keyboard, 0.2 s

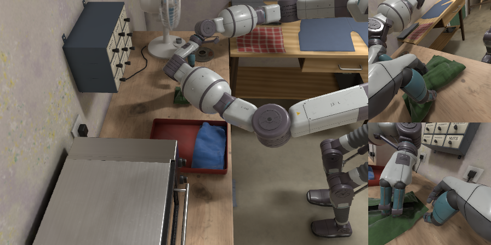R -54 987 1188, -14 89 -43, -83 -34 -44, 32, tips 21 31 153, 30 84 154, 6 84 154. L 13 1014 1085, -1 100 -4, -53 -4 -85, 37, tips 23 -30 153, 30 -87 154, 6 -87 154. Base. Camera 1855, -3 74 67, 100 4 0

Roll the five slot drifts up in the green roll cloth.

R> d1 s4 i3 q2 l3 x3 index 0 -1 0 middle 0 -1 0 L> x14
